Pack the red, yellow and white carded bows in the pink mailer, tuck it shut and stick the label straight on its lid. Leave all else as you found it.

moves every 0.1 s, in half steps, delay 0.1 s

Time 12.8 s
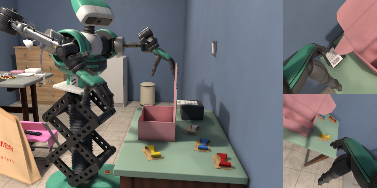C515 R459570484499600500596501470096t515488623i521606624m504606625r487607622l472604602e364496525 L529558575499600500405499531096t515512623i521394624m504394625r487393622l472396602e515527666

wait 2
Li501500500r500511501l500502501
Li502500500m501500500r500542494l502524507
Li502500500m502500500r502564467l506554496
Lr503552448l507562468
Lr502524453l504539454
Li501500500
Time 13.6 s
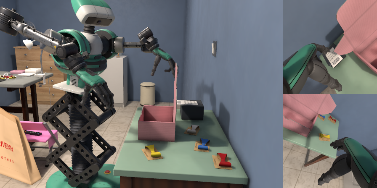C515 R459570484499600500596501470096t515488623i521606624m504606625r487607622l472604602e364496525 L529558575499600500405499530096t515512623i523394624m506394625r490460575l478462577e515527666

Ll500499484
Lr500500498
Lr500500498l501501497
Ri501500500r500489501l500498501 Ll501500498
Ri502500500m501500500r500458494l502476507
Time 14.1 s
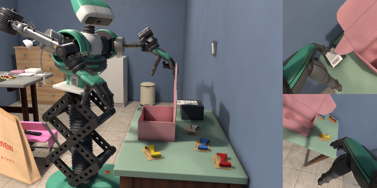C515 R459570484499600500596501470096t515488623i521606624m504606625r487605622l472604603e364496525 L529558575499600500405499530096t515512623i524395624m506394625r490460566l479461561e515527666

Rm502500500r502436467l506446496
Rm502500500r503448447l507438468
Ri501500500r502475456l504461454
Rl502488462
Rl500500484
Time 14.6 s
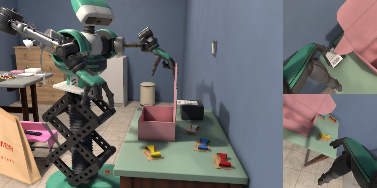C515 R459570484499600500596501470096t515488623i524605624m506606625r490539571l478538565e364496525 L529558575499600500405499530096t515512623i524395624m506394625r490460566l479461560e515527666

Rr500501495l501500495
Rr500500498 L488496501498498499500
Rr500500498 L471490499497496496500
Rr500500498l500501499 L451490490499496497500
Rr500500498 L436494480e492474471
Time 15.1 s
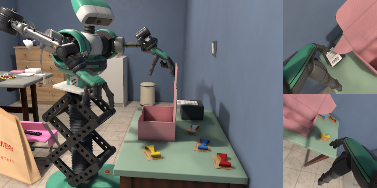C515 R459570484499600500596501470096t515488623i524605624m506606625r490539567l479539560e365496525 L522557573501600499404501528096t515512623i524395624m506394625r490460566l479461560e514527664

Rr500501499 L429500472502502501500e491468466
Rr500501499 L430504470e487462464
L439508475501504503500e488472467
L452506480e488480471
L470506489501502503500e492496480
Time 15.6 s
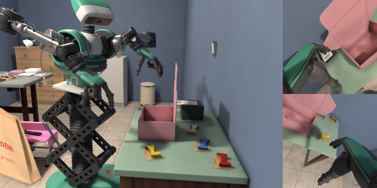C515 R459570484499600500596501470096t515488623i524605624m506606625r490540566l479539560e365496525 L507558567500600500405500530096t515512623i524395624m506394625r490460566l479461560e511519655

L487500495e497502492
Le499502497
hold
hold
B500498500
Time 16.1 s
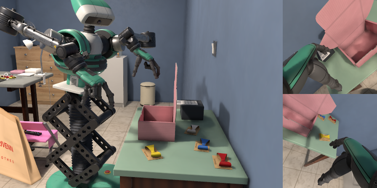C515 R459570484499600500596501470096t515488623i524605624m506606625r490540566l479539560e365495525 L506559567499600500405499531096t515512623i524395624m506394625r490460566l479461560e511519654

B501494502
L501498498 B502487503
B503480505
B503474506
B504469508
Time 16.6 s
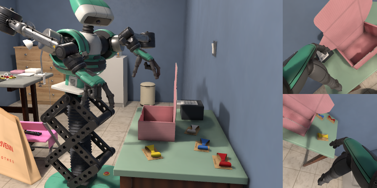C515 R460570477499600500596501472096t515488623i524605624m506606625r490540566l479539560e365495517 L506558560499600500404499529096t515512623i524395624m506394625r490460566l479461560e509519648

B505463509
B506458511
B506453512
B507449513
B508446513
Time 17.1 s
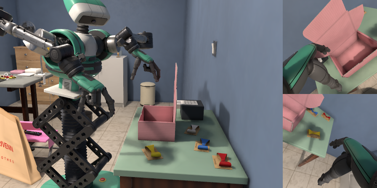C515 R462570453499600500597501476096t515488623i524605624m506606625r490540566l479539560e366495492 L504558539499600500403499525096t515512623i524395624m506394625r490460566l479461560e505519629

B508443514
B508441515
B509439515
B509439515
B509439515
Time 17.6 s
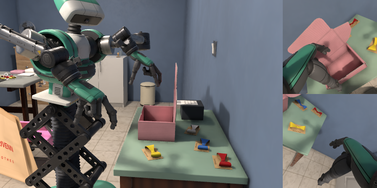C515 R467571424499600500598501481096t515488623i524605624m506606625r490540566l479539560e368495458 L505558512499600500402499520096t515512623i524395624m506394625r490460566l479461560e500519602

B508440515
B508441515
R499498502 B508443514
B508446513
B507449512
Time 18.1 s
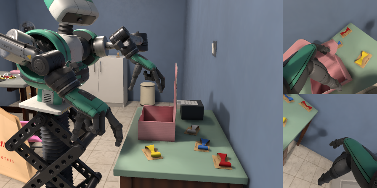C515 R473571400499600500599501486096t515488623i524605624m506606625r490540566l479539560e373495425 L506558489499600500401499515096t515512623i524395624m506394625r490460566l479461560e497519576

B506453512
B506458511
B505463509
B504469508
B503475507
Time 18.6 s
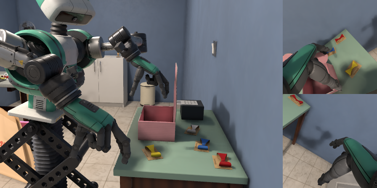C515 R478571379499600500600501490096t515488623i524605624m506606625r490540566l479539560e377495402 L508559469499600500401499511096t515512623i524395624m506394625r490460566l479461560e495519558

B503481505
B502487503
B501494501
hold
hold
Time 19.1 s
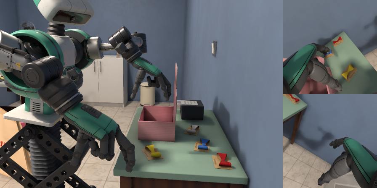C515 R479571375499600500600501491096t515488623i524605624m506606625r490540566l479539560e379495396 L508559466499600500401499510096t515512623i524395624m506394625r490460566l479461560e495519553

hold
hold
hold
L503520499505520496500t500496501i500505501m500504500
L504542502511540492500t500495501m500505500
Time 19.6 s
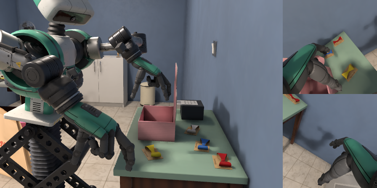C515 R479571375499600500600501491096t515488623i524605624m506606625r490540566l479539560e379495396 L509560466500600502401500515096t515512623i524396625m506394625r490460566l479461560e495519554

L504560505514556489500t500496501m500505500
L506570505516564486500t500495501i500502500m500501500
L507576504517570484500t500499500i500501500m500501500e504520545
L507576504516570486500e502518544
L507576504516570486500i500499500e500518538
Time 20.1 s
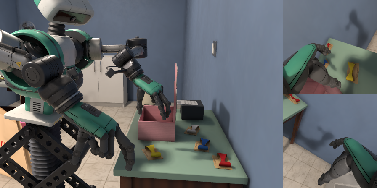C515 R479570376499600500600501491096t515488623i524605624m506606625r490540566l479539560e379495396 L511578467516598512426504568091t515506624i524401625m506399625r490460566l479461560e496525563

L506580505516568486500e500520531
L506582505514562487500
L504582505512550490500
L503570504507532495500
L502554501504514497500
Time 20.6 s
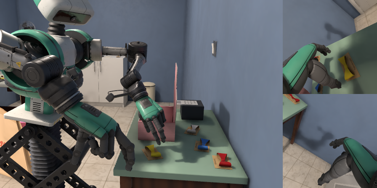C515 R479570376499600500600501491096t515488623i524605624m506606625r490540566l479539560e379495396 L513600469532594511469500595092t515507624i524399625m506399625r490460566l479461560e496531568

L500528500
hold
L500498500498500499500
hold
hold
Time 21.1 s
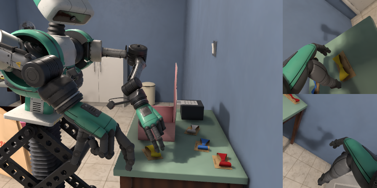C515 R479570376499600500600501491096t515488623i524605624m506606625r490540566l479539560e379495396 L513602469533594511469500595092t515507624i524399625m506399625r490460566l479461560e496533568

L500500500
L501504503
L503508504
L503510504
L503510504
L503510504
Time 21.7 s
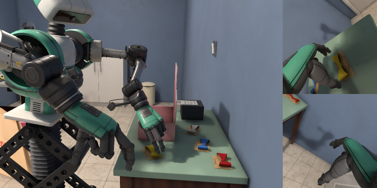C515 R479570376499600500600501491096t515488623i524605624m506606625r490540566l479539560e379495396 L513605469533594511469500595092t515507624i524399625m506399625r490460566l479461560e496535569

L503510504
L501510503
L502510501e501498498
L500510500
L500510500
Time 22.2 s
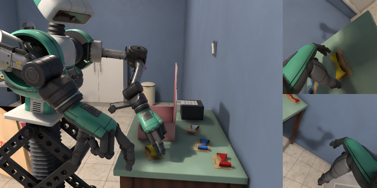C515 R479571376499600500600501491096t515488623i524605624m506606625r490540566l479539560e379495396 L513608470533594511469500595092t515507624i524399625m506399625r490460566l479461560e496535569

L500510500
L500510500
L500510500
L500510500
L500512500
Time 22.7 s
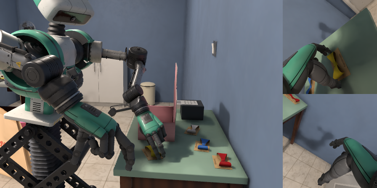C515 R479570376499600500600501491096t515488623i524605624m506606625r490540566l479539560e379495396 L514611470533594511469500595092t515507624i524399625m506399625r490460566l479461560e495537568

L499512502
L500500500
L500498500
hold
hold
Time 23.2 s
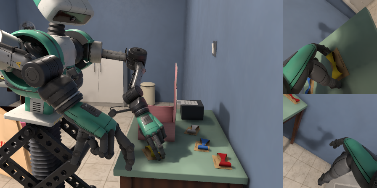C515 R479570376499600500600501491096t515488623i524605624m506606625r490540566l479539560e379495396 L513611470533594510469500595092t515507624i524399625m506399625r490460566l479461560e495538568

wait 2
L499498502t500497500i500502500m500502500
L499498502501502503500t500494500i500505500m500505500
Li500505500
L502500501500500500500t500494500i500505500m500505500
Lt499494500i500506500m500505500
